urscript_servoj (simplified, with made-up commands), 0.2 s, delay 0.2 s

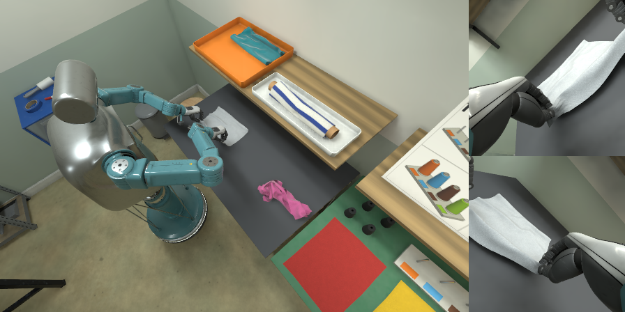R joints 86 37 -105 115 32 -71 92, 492 -125 81, 2 0 -100, 100 3 2, 0, tips 17 42 123, 22 55 125, 4 50 123. L joints 51 32 -73 114 11 -85 75, 479 102 56, 8 1 -100, -100 -2 -8, 0, tips 16 -44 122, 19 -58 125, 5 -55 124. Torso joints 301. Base. Camera 250 -797 1073, 20 47 -86, 80 -59 -13
right: servoj([1.4972, 0.6531, -1.8403, 1.9994, 0.5524, -1.2324, 1.6015])
right: rq_move(255)
right: set_thumb([0.017, 0.042, 0.123])
right: set_index([0.022, 0.055, 0.125])
right: set_middle([0.004, 0.050, 0.123])
left: servoj([0.8940, 0.5522, -1.2687, 1.9902, 0.1850, -1.4845, 1.3034])
left: rq_move(255)
left: set_thumb([0.016, -0.044, 0.122])
left: set_index([0.019, -0.058, 0.125])
left: set_middle([0.005, -0.055, 0.124])
set_torso([0.301])
set_base([0.000, 0.000, 0.0000])

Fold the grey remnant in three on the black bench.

right: servoj([1.5190, 0.6342, -1.8198, 1.9176, 0.6074, -1.1785, 1.5284])
right: set_thumb([0.019, 0.069, 0.109])
right: set_index([0.020, 0.036, 0.116])
right: set_middle([0.004, 0.046, 0.120])
left: servoj([0.9402, 0.5339, -1.2559, 1.9235, 0.2475, -1.4693, 1.2823])
left: set_thumb([0.019, -0.068, 0.110])
left: set_index([0.020, -0.039, 0.117])
left: set_middle([0.005, -0.047, 0.120])
